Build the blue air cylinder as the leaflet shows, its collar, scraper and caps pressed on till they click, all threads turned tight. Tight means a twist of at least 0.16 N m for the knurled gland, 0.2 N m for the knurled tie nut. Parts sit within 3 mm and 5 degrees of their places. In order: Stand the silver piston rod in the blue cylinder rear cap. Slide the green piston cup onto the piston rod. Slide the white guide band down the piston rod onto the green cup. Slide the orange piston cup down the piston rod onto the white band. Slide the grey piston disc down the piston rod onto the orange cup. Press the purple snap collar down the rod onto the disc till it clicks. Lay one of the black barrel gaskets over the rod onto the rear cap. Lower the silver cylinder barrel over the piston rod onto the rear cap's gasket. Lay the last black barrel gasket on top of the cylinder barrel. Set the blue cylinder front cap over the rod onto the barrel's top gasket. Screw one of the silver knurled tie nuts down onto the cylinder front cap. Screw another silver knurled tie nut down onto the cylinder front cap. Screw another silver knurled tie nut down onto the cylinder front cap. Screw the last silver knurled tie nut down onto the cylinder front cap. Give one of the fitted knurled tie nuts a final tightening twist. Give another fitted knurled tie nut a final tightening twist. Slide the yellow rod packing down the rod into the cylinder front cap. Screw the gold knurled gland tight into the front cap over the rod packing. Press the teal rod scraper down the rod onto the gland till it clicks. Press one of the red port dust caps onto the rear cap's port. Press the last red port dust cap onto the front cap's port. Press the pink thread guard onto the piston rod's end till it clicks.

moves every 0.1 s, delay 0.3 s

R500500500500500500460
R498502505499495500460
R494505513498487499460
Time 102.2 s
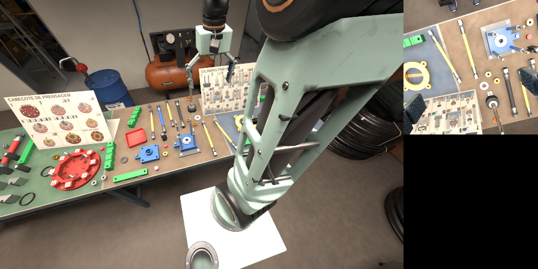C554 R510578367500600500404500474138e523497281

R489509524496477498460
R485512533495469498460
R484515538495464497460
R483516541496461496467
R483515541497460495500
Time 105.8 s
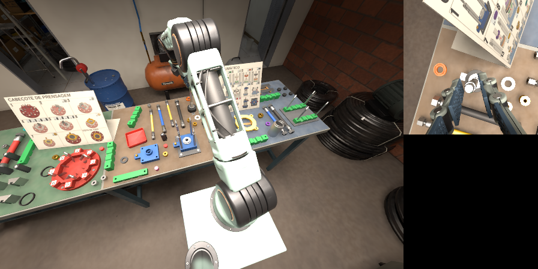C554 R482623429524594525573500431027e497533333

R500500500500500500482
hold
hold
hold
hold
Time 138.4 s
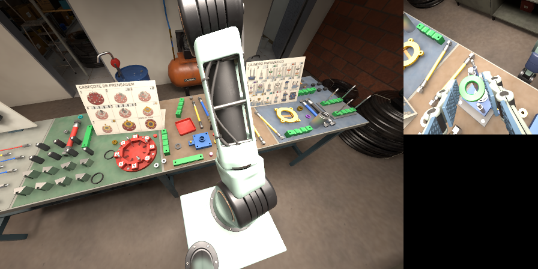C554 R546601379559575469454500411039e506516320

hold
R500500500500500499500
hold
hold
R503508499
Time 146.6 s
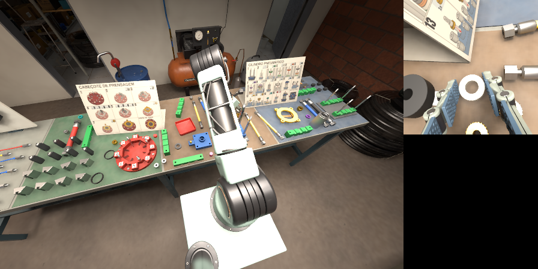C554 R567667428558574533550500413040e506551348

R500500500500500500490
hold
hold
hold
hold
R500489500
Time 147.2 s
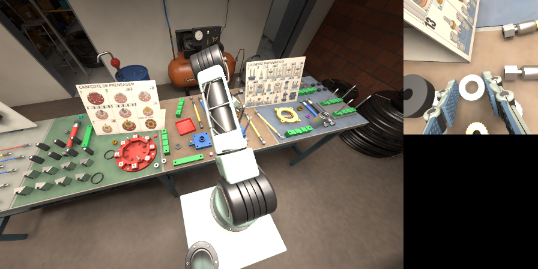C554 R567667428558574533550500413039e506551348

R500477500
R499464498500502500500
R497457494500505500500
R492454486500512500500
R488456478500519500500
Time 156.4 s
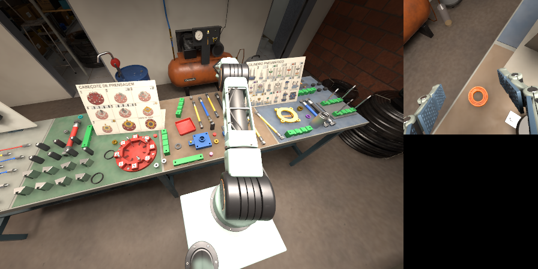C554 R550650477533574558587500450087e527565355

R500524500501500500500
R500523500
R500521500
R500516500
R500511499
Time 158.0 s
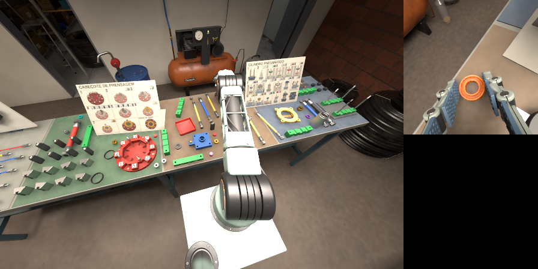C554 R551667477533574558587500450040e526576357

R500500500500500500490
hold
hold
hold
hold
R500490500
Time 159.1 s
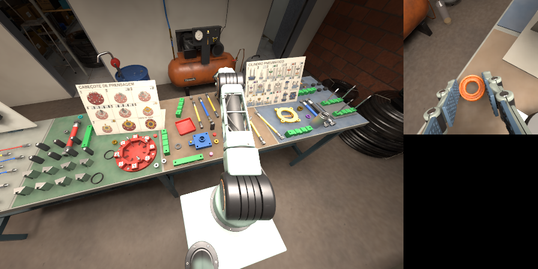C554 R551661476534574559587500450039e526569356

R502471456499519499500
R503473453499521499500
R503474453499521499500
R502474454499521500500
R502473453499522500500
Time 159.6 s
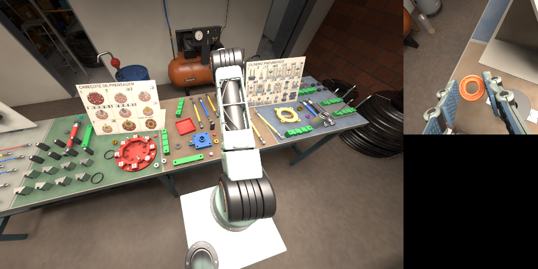C554 R551642459547574548571500430039e515547348

R502473453499522500500
R503473453499522499500
R502474453499521499500
R502473452499521500500
R502473453499521500500
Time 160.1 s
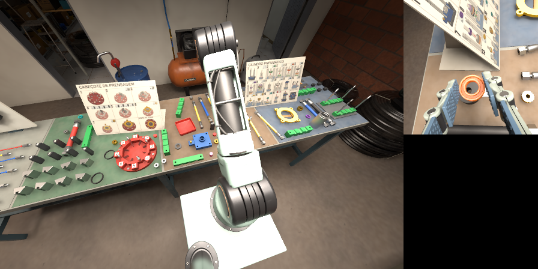C554 R553627434561574527540501408039e508533337

R502473453499522500500e495486485
R502473453499522500500
R500475453499522500500
R499476453499522499500
R498479455498522499500
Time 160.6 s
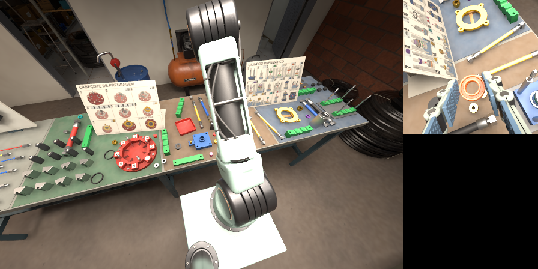C554 R554612409567575502502501400039e506522327

R495483458498522500500
R494489465499519500500
R493494472499516500500
R494497480499512500500
R496499488499508500500
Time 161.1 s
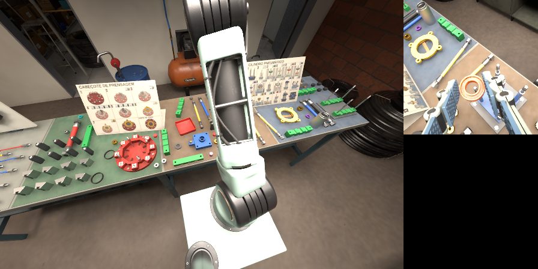C554 R553601385562574476464500407039e507516320

R498500495
hold
hold
hold
hold
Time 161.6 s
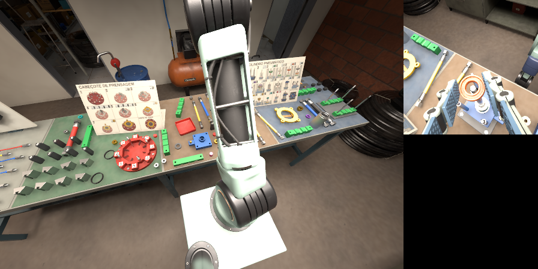C554 R551600377558574466450499413039e507516320

R503508499501500499500
R505517498
R504521498501500500500
R502523500
R500530500
R499538500
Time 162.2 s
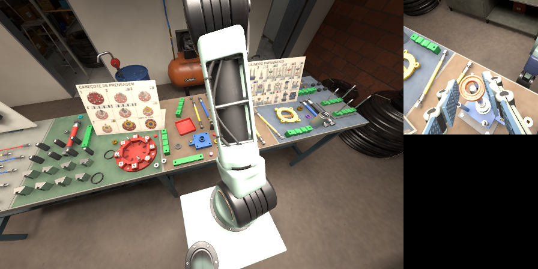C554 R552605377558574467450501413039e506517321

R499545500
R500548500
R500543500
R500536500
R500525500
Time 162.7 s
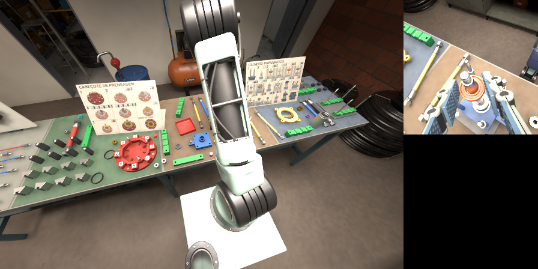C554 R552625377558574467450501414039e504525329

R500518500
R500513500
R500511500
R500510500
R500511500
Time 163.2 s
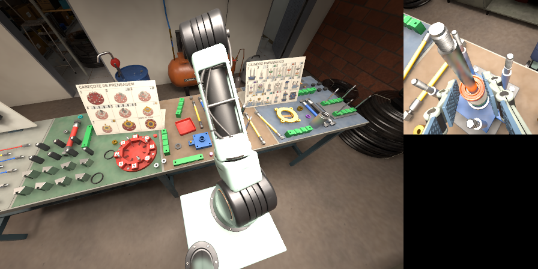C554 R552640377558574467450501413039e503531334

R500512500e495508505
R500510500
R500506500
hold
hold
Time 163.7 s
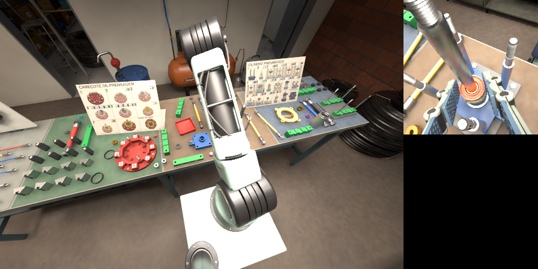C554 R552646377558574467450501413039e501535337

hold
R500500500500500500510
hold
hold
hold
hold
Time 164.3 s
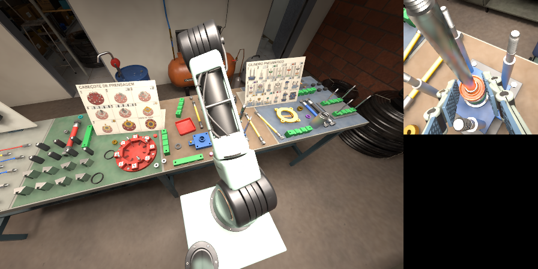C554 R552647377558574467450501413042e501535337

hold
R500488500
R500475500
R500462500
R500454500
R500447501
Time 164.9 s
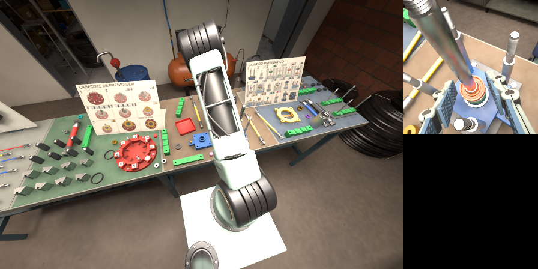C554 R552644377558574467450501413050e502532335

R500445500
R500444500
R497447499499502499537
R484459496499513499500
R470477491499525500500
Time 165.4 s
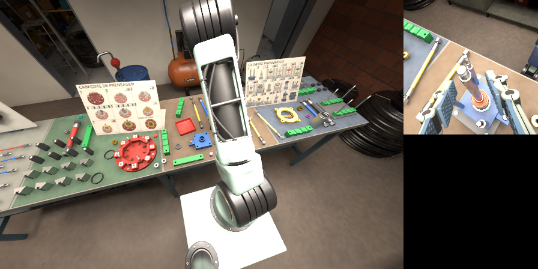C554 R552618377558575468450501413050e506519323

R458498488499534500500
R451512486499540499500
R449522485499540499500
R450527486499537500500e494519516
R450530485499535501500e494515511
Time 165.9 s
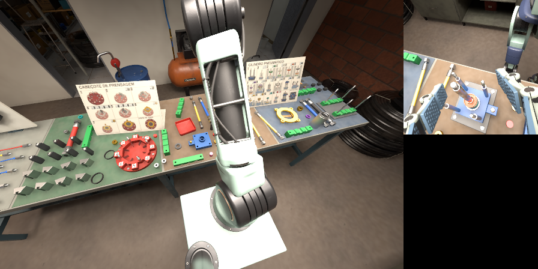C554 R538604372541575448421501439086e505523328

R451531486500534501500e495509507
R452533487500533500500
R453533487500533500500
R453534487500532501500
R453534487500532501500
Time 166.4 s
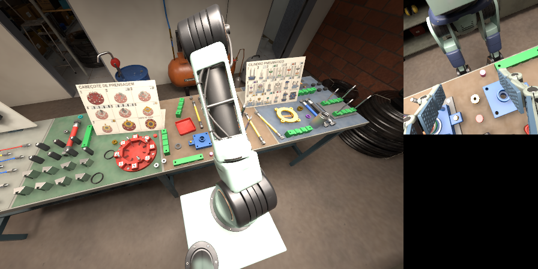C554 R512618365501574433400501500087e502529332

R455533488500532500500
R455532489501531500500
R456531489501530500500
R461527490501527500500e491495491
R469522492500522500500e491497492
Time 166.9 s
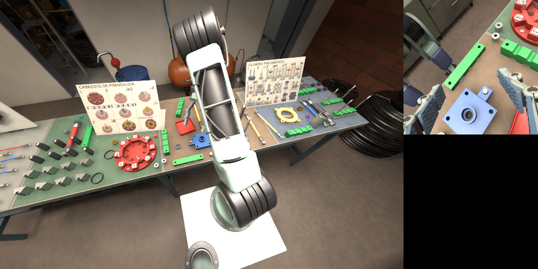C554 R487636358464574443416501555087e499528330

R476518493500518500500
R483513495500513500500
R490508497501507500500
R495504499501503500500
hold
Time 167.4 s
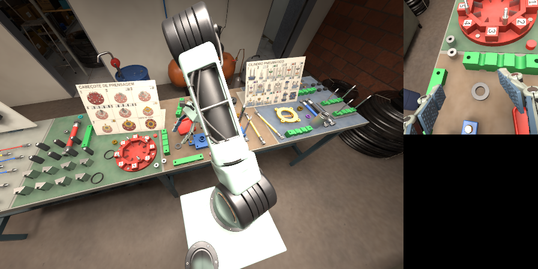C554 R469648353444574463446500584087e496527327

hold
R500509500500500500466
R500520501
R500526501
R500526500
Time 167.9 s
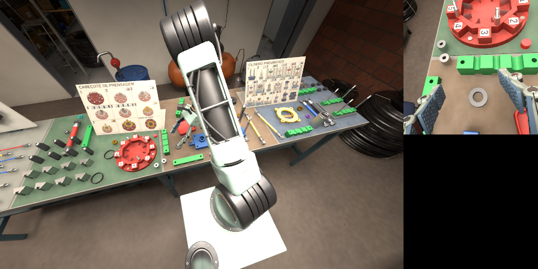C554 R467650353442574467450500586087e495527327

R500525500
R500524500
R500518500
R500512499
hold
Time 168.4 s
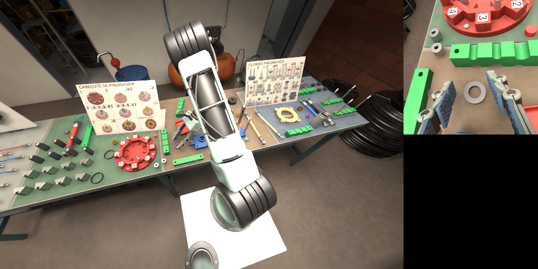C554 R467663353442574466450500586053e494537335

R500502500
hold
hold
R500500500500500500481
hold
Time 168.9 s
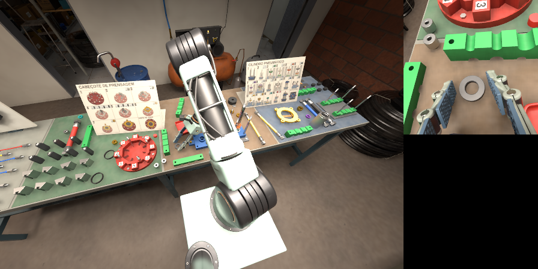C554 R467668353442574467450500586053e494539337

hold
hold
hold
hold
R500500500500500500490
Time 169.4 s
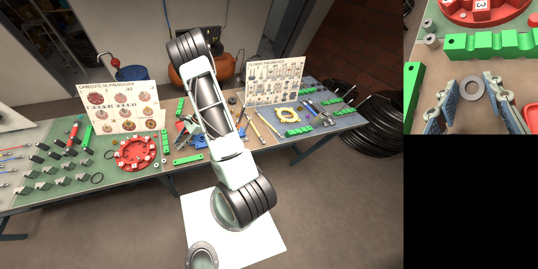C554 R467668353442574467450500586040e494539337

hold
hold
hold
hold
R500489500e497492494
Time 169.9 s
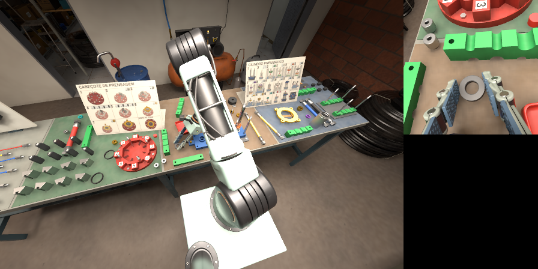C554 R467668353442574467450500586039e494539337

R500477500
R502464501500499500500
R505457502500495500500
R516456505500484500500
R529460508499473500500
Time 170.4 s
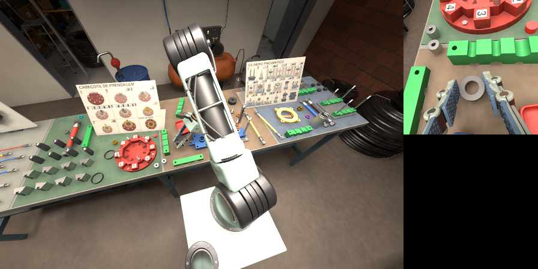C554 R468659353442574467450499586039e494533332

R539465511499466500500e504506507
R544468511499462501500e502511510
R545469511499461500500
R545470512499462500500
R545471512499461500500
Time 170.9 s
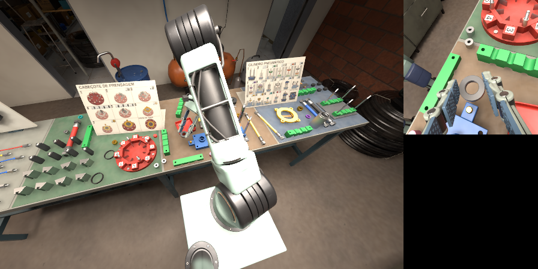C554 R483637357465575444415499552039e497529330

R545470513499460500500
R545469513499460500500
R544470513500461500500
R545469514500460499500
R545470514500461499500
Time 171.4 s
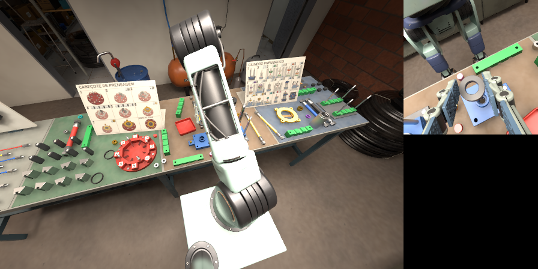C554 R507621364510575434401499484039e499530332

R546472514499463499500
R547475514499467499500e505479479
R545480514500474500500e508482482
R542484513500480500500
R537491511500487499500
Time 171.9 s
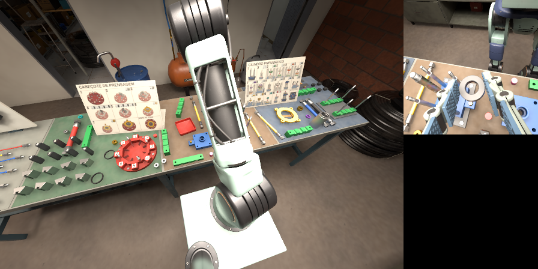C554 R532605371549574455432500426039e501520322

R529496509500493499500
R519499506
R511500503
R506500501
hold
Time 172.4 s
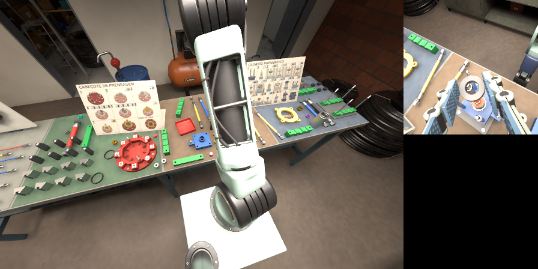C554 R549601376558574466450500414039e506516319

hold
hold
R503508499
R506515499501500500500
R504519499
R501520500
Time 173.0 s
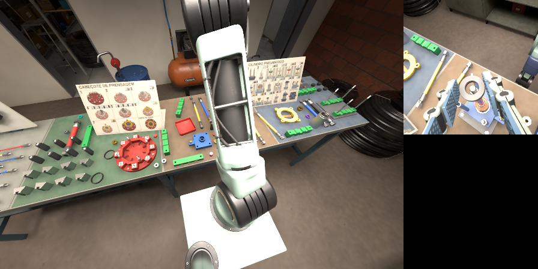C554 R551601377558574467450500414039e506516320

R500526500
R500532500
R500539500
R500545499
R500543500
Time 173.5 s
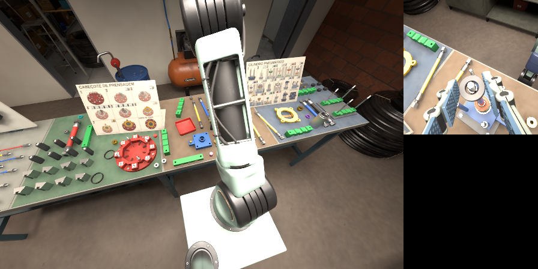C554 R552613377558574467450501414039e505520324

R500537500
R500530500
R500522500
R499515500
R500511500
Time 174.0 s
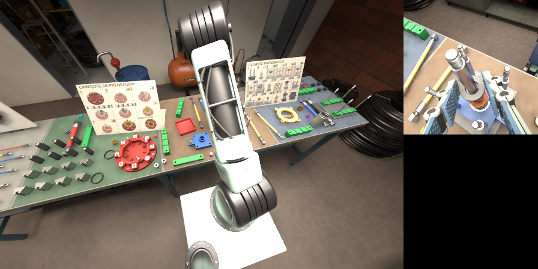C554 R552635376558574467450501414039e502529333

R500509500
R500509500
R500509500
R500508500
hold
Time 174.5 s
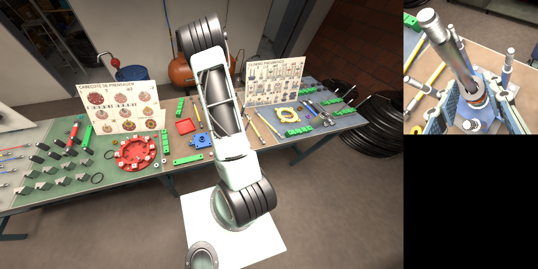C554 R552642377558574467450501414039e502533335

R500501500
hold
hold
R500500500500500500510
hold
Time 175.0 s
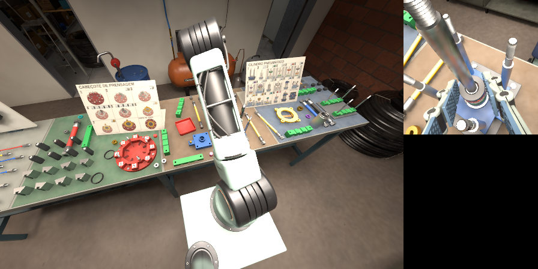C554 R552645377558574467450501414039e502534336

hold
hold
hold
hold
R500489500
R500476500e500488491
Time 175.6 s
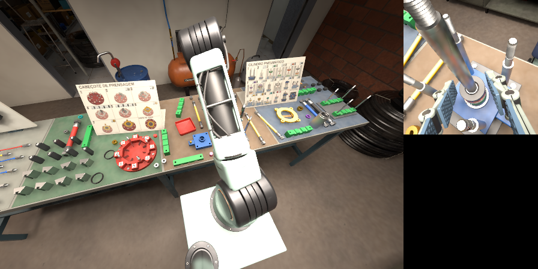C554 R552645377558574467450501414050e502534336

R500462501e502481485
R500454500e504478482
R500449500
R500446500
R501445500
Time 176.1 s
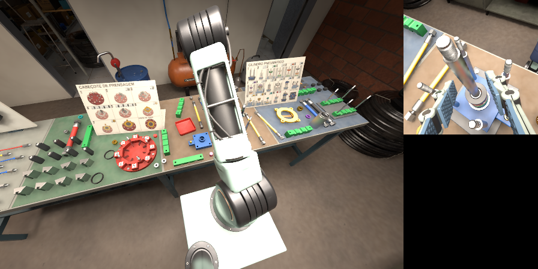C554 R552630377558575467450501414050e503526330

R504447501499502500526
R519461505500510501500
R536477509501519502500
R547496511502527503500
R548510511503532503500
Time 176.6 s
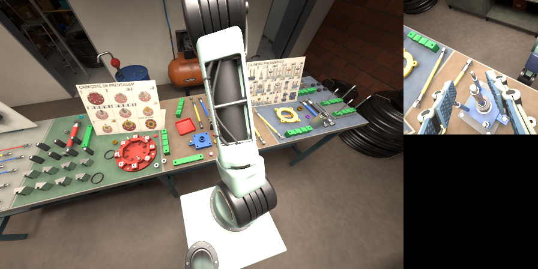C554 R555603378555575465445501416061e508517322

R543523510505537503500
R534532507506538503500
R527539505506539502500
R522542504506539501500
R517541504506536500500
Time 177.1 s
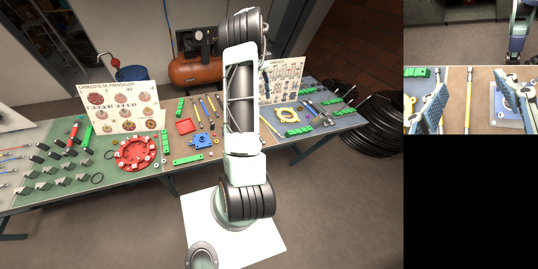C554 R577609383522581446407501463076e529535341

R514537503506532500500
R511531503506527499500
R509525502505522499500
R506517501503515499500
R504511501502509499500
